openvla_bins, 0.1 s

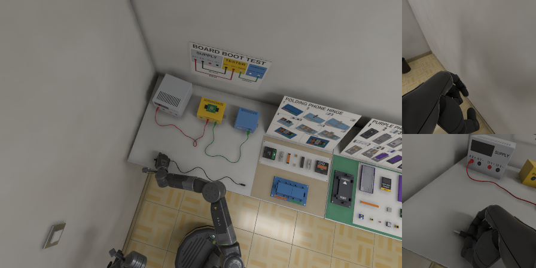R -273 164 1425, -41 12 90, 27 -93 25, 0, tips 18 36 106, 19 56 107, 7 43 65, -10 40 58, -22 40 53. L -427 608 1116, -42 -4 91, 57 -79 22, 14, tips 17 -26 107, 17 -67 108, 7 -43 74, -10 -40 66, -22 -39 60. Base. Camera 1416, 0 -26 -97

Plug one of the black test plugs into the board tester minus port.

128 127 125 128 128 128 0 128 128 128 128 128 128 128 128 128 128 128 128 128 129 127 128 128 128 128 128 128 38 128 128 128 128 128 128 128 128 128 128 128 128 128 128 128 128 128 128
